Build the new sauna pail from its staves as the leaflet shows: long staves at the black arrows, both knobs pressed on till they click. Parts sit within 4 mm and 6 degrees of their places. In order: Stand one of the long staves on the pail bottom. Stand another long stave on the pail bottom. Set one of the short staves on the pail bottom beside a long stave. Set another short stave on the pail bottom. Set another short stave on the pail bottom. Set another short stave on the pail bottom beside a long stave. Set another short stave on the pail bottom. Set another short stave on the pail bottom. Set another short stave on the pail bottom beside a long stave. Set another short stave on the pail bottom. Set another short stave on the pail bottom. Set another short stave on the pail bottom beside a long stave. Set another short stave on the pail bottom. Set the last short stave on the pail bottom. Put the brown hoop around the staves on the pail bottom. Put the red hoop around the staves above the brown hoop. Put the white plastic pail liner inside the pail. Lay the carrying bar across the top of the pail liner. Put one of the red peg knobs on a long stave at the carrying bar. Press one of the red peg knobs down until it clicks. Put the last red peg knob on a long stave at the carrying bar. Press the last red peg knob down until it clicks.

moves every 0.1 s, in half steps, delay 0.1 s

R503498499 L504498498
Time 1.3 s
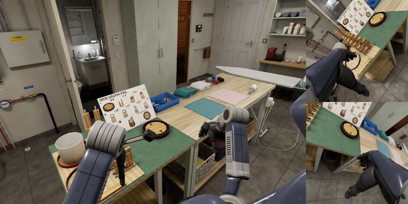C527 R559635406500600500471500596096t515488623i521606624m504606625r487607622l472604602e555635328 L468611351500600500529499404096t515512623i521394624m504394625r487393622l472396602e447604269

R504496498 L504494498
R504486498e500486500 L503484499e500488500
R503472499e501472498 L503472499e500474500
R503460499e501460498 L504462498e500462500
R502452497e499454502 L504452498e499454502
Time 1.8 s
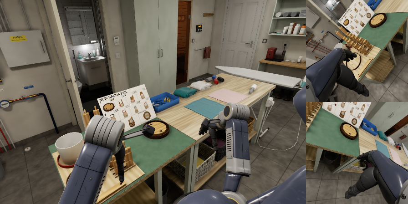C527 R559631406500600500471501596096t515488623i521606624m504606625r487607622l472604602e555631328 L468606351500600499529499404096t515512623i521394624m504394625r487393622l472396602e447600269

R502446497e497452505 L504446498e498450503
R503452499e498456503 L504452498e498456503
R503456499e499458502 L503454499e499460502
R503458499e500458500 L503456499e499460502
R504460498e500460500 L504458498e500460500
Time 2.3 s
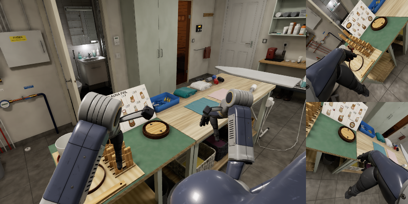C527 R559617406500600499471501596096t515488623i521606624m504606625r487607622l472604602e555619328 L468593351500600500529499404096t515512623i521394624m504394625r487393622l472396602e446588269

R504460498e500462500 L504460498e500462500
R504460498e500462500 L504460498e500464500
R503460499e500460500 L503460499e500462500
R503462499e501462498 L503462499e500462500
R504460498e500460500 L502458497e500462500
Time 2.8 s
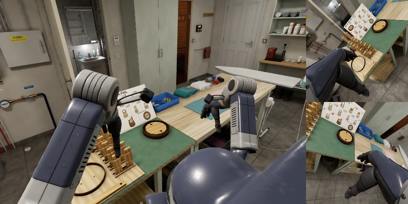C527 R559607406500600500471501596096t515488623i521606624m504606625r487607622l472604602e555608328 L468583351500600500529499404096t515512623i521394624m504394625r487393622l472396602e446576269

R504462498e500462500 L504460498e500464500
R504470498e502468497 L504470498e501470498
R503484499e506480494 L504484498e502482497
Re502494497
hold
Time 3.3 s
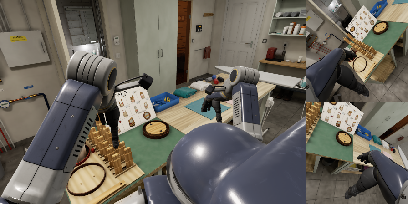C527 R559599406500600500471501596096t515488623i521606624m504606625r487607622l472604602e556599328 L468574351500600499529499404096t515512623i521394624m504394625r487393622l472396602e447568269

hold
hold
hold
R504496498 L504496498
R504492500502500501500
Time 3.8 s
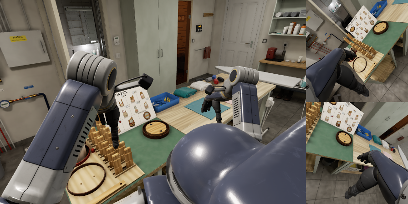C527 R559599406500600500471501596096t515488623i521606624m504606625r487607622l472604602e555599328 L468575351500600499529499404096t515512623i521394624m504394625r487393622l472396602e447568269

R505486508505500503500e502502511
R505476515508500505500e506504520
R506466520512498507500e508502529
R507458526516498508500e511502535
R510450530519498507500e514504542
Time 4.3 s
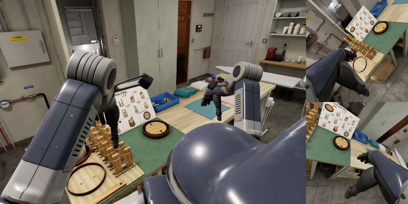C527 R559594410497600506471494595096t515488623i521606624m504606625r487607622l472604602e556599332 L468574351500600499529499404096t515512623i521394624m504394625r487393622l472396602e447567269

R511442531522496507500e517504551
R513434532525496509500e521504556
R514430530526494507500e528504560
R515426528528492504500e535502565
R516428524529490502500e544506566
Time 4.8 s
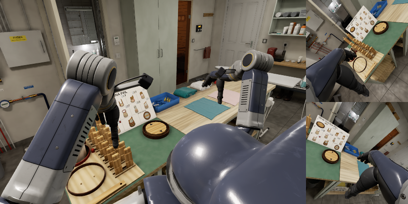C527 R562575421490595529467469589096t515488623i521606624m504606625r487607622l472604602e562600346 L468574351500600500529499404096t515512623i521394624m504394625r487393622l472396602e447568269

R515430517530488498500e552508568
R514436511530486493500e557508567
R512444507530484490500e564506564
R508456503525484487500e573506560
R506470499521484482500e582504557
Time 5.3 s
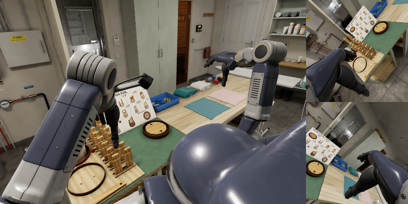C527 R564557426490584553454449572096t515488623i521606624m504606625r487607622l472604602e577601365 L468574351500600500529499404096t515512623i521394624m504394625r487393622l472396602e447568269

R504484498518482483500e588504551
R503492499514484485500e592500546
R502500501507486488500e594494543
R501510503500488493500e596490535
R502524504495492497500e600490525
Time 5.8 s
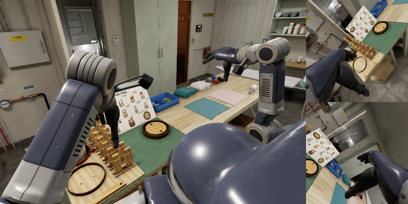C527 R564554427494578562437449558096t515488623i521606624m504606625r487607622l472604602e601601379 L468574351500600500529499404096t515512623i521394624m504394625r487393622l472396602e447568268

R506536502490494496500e600490518
R513550501483494497500e598488510
R521562501479498496500e597488500
R526572500474500496500e592488492
R531576496472502496500e587488486
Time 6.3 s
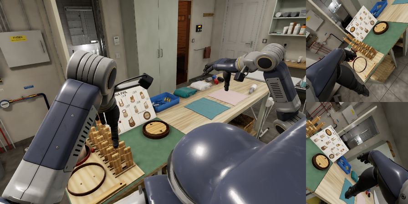C527 R567569427496586550432461562096t515488623i521606624m504606625r487607622l472604602e629598383 L468574351500600500529499404096t515512623i521394624m504394625r487393622l472396602e447568268

R536576492471504498500e582488483
R540574490469506500500e575488479
R542572486469510500500e567488476
R540568485469510500500e558488475
R540560482472510499500e551490476
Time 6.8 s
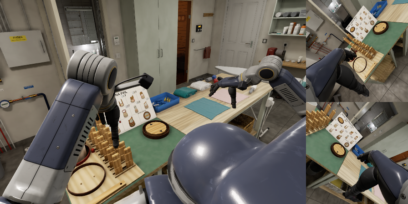C527 R576588424500596526435480573096t515488623i521606624m504606625r487607622l472604602e651595377 L468574351500600499529499404096t515512623i521394624m504394625r487393622l472396602e447568268

R537552483476510501500e541494476
R531544484478510501500e533494481
R526534486483508501500e527492484
R520524487487506501500e523492486
R514516490493504500500e513496491
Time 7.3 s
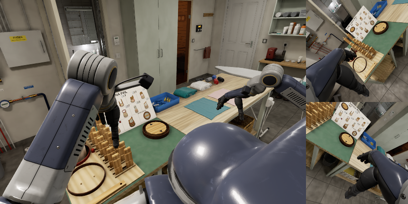C527 R585603419500600504442497582096t515488623i521606624m504606625r487607622l472604602e662593371 L469574351500600499529499404096t515512623i521394624m504394625r487393622l472396602e447568268

R506508494496502500500e504498498
hold
hold
hold
hold
R504498498
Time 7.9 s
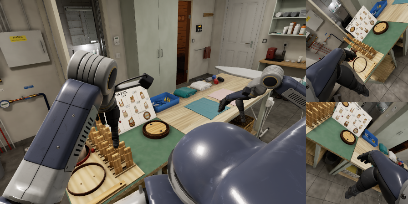C527 R587605418500600500444500583096t515488623i521606624m504606625r487607622l472604602e664592369 L469574351500600499529499404096t515512623i521394624m504394625r487393622l472396602e447568268

R505496496
hold
hold
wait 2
B504499498
B511497496
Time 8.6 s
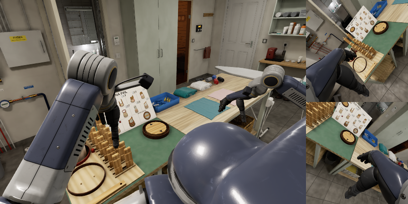C527 R587605418500600500444500583096t515488623i521606624m504606625r487607622l472604602e664592369 L469574351500600499529499404096t515512623i521394624m504394625r487393622l472396602e447568268

B517496494
B522495491
B528493488
B533492487
R503500499 B538491486
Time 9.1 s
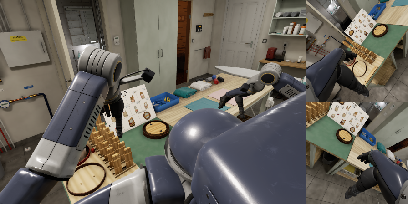C527 R590605428500600500447500585096t515488623i521606624m504606625r487607622l472604602e666592377 L470574364500600500526500403096t515512623i521394624m504394625r487393622l472396602e446568283

B542490483
B545488481
B548487481
B552487480
B554487478
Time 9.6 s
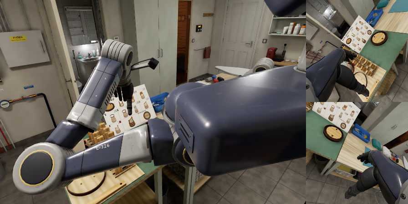C527 R599605451500600500452500588096t515488623i521606624m504606625r487607622l472604602e672592396 L475574396500600499520499402096t515512623i521394624m504394625r487393622l472396602e445568316

B555486478
B556486478
B556486477
B556486477
B555486478
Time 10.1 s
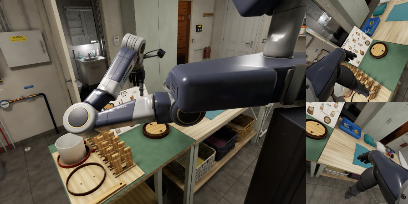C527 R611605478500600500459500591096t515488623i521606624m504606625r487607622l472604602e680592419 L483574432500600499512499401096t515512623i521394624m504394625r487393622l472396602e448568359

B553487479
B550487480
B548488481
B544489482
B540490484
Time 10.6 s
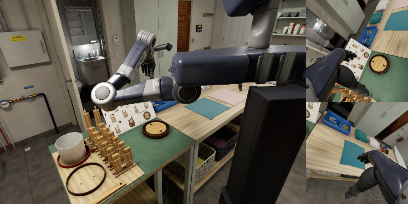C527 R628605507500600500468500595096t515488623i521606624m504606625r487607622l472604602e690592440 L496574473500600499503499400096t515512623i521394624m504394625r487393622l472396602e454568399

B536491486
B531492488
B525494490
B520495492
B514497494
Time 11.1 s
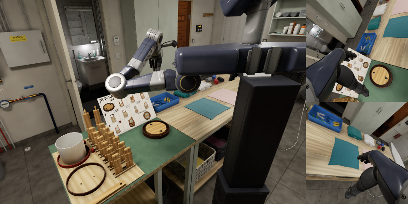C527 R639605524500600500473500596096t515488623i521606624m504606625r487607622l472604602e698592453 L506574497500600499498499400096t515512623i521394624m504394625r487393622l472396602e459568424

B508498497
hold
hold
hold
hold
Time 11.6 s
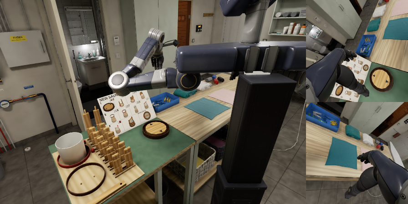C527 R641605527500600500474500596096t515488623i521606624m504606625r487607622l472604602e699592456 L508574501500600499496499400096t515512623i521394624m504394625r487393622l472396602e461568430

hold
hold
Lm500503500
Li498500500m500520498r500513502l500503502
Li496500500m500547483r500546492l502524507
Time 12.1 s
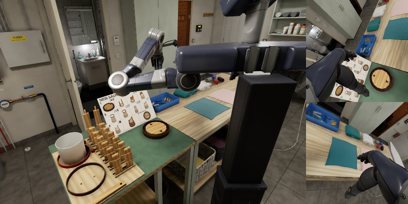C527 R641605527500600500474500596096t515488623i521606624m504606625r487607622l472604602e699592456 L508574501500600499497499400096t515512623i521394624m504394625r487393622l472396602e461568430

Li495500500m502556459r502561468l506556494
Lm502540454r503551450l507561465
Li498500500m502516466r502522454l505538452
Lr501505474l501510466
Lr500500491l500499486
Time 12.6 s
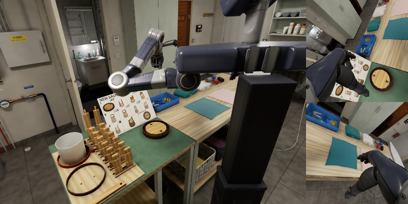C527 R641605527500600500474500596096t515488623i521606624m504606625r487607622l472604602e699592456 L508574501500600499497499400072t515512623i516396624m506456579r490460576l479462575e461568430

Lt500499500i500502500r500500497l500500495
L485494493500498500500t500490501i500510501l501500497
L464490489500494500500t500488501i500512501
L440504490500488500500t500485501i500515501
L416526494500484500500t500487500i500514500
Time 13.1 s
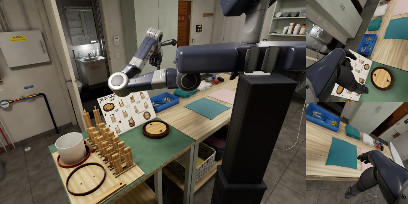C527 R641605527500600500474500596096t515488623i521606624m504606625r487607622l472604602e699592456 L504573500500600499499499400059t515504624i516404625m506456574r490460566l479461560e461568428

L403540496502482501500t500487500i500513500e510544447
L402544495502482501500t499487500i499512500e513540446
L404544494500482500500t500488500i500512500
L406544495500482500500t500490500i500512500
L406542495501482503500t500491500i500505500e516546486
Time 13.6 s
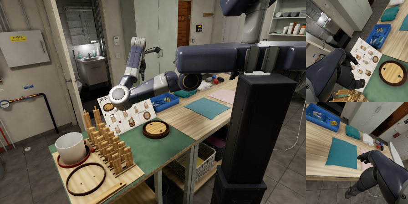C527 R641605527500600500474500596096t515488623i521606624m504606625r487607622l472604602e699592456 L478584500501600500515499401030t515485624i515424625m506456574r490460566l479461560e463580415

L403542496501482503500t500492500i500504500e518554502
L403542496502480501500t500496499i500507499m500500499r500500499l500500499e520554513
L404544494501480503500t500501500i499500500m500501500r500499500l500500499e518544513
L404544494501482503500t500495499i500505499e516538515
L406542495502482501500t501481495i502516495m500500498r500499498l500500498e511524516
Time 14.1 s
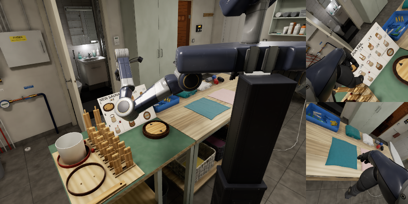C527 R641605527500600500474500596096t515488623i521606624m504606625r487607622l472604602e699592456 L451596499501600500533500405015t515475624i515434625m506456574r490460566l479461559e468593414

L406540495499482502500t501500500i500500501m500499500r500501500l500500501e504508509
L405542497501482503500t500504501i499495501r500501500e499500509
L405542497501482503500r500500501e497496512
L405540497501482503500m500500501e494492517
L404538498502480501500e491488522
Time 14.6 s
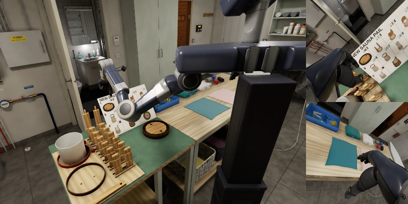C527 R641605527500600500474500596096t515488623i521606624m504606625r487607622l472604602e699592456 L424609498501600499548499412013t515473624i515434625m506456574r490460566l478461560e469596418

L405540497502480501500e490484527
L414546498501484503500e491486530
L426554498502486504500e495492530
L452556501502490504500
L481552500
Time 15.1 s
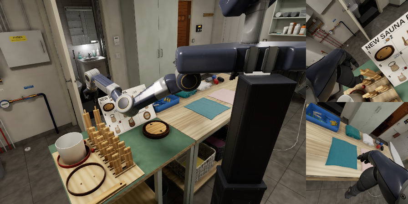C527 R641605527500600500474500596096t515488623i521606624m504606625r487607622l472604602e699592456 L399624498501600499562499421015t515474624i515433625m506456575r490460566l478461560e467592425

L500534500
L503510499
hold
hold
hold
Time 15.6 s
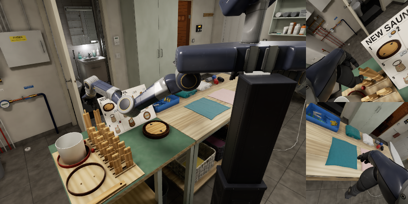C527 R641605527500600500474500596096t515488623i521606624m504606625r487607622l472604602e699592456 L396632498500600500563500422015t515474624i515433625m506456575r490460566l478461560e469595426

hold
L504496498
L505494496
hold
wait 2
L501514498501498498500
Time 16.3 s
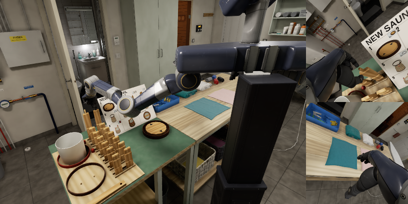C527 R641605527500600500474500596096t515488623i521606624m504606625r487607622l472604602e699592456 L396631498500600500563500422015t515474624i515433625m506456575r490460566l478461560e469595426

L501528498
L503534499
L503530499
L502516497
hold
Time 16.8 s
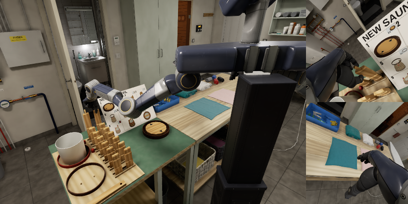C527 R641605527500600500474500596096t515488623i521606624m504606625r487607622l472604602e699592456 L396638498501600500564500423015t515474624i515433625m506456575r490460566l478461560e470597427

hold
Lt500496500i500503500
hold
Lt500496500i500503500
Lt500496500i500504500
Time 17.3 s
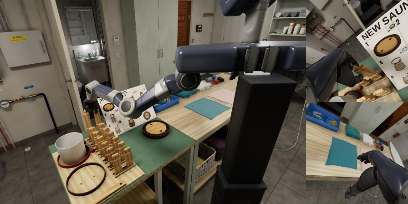C527 R641605527500600500474500596096t515488623i521606624m504606625r487607622l472604602e699592456 L396639498500600500564500423010t515471624i515435625m506456575r490460566l478461560e470598427

hold
Lt500497500i500504500
Lt500497500i501504500
Lt500497500i501504500
Lt500496500i501504500
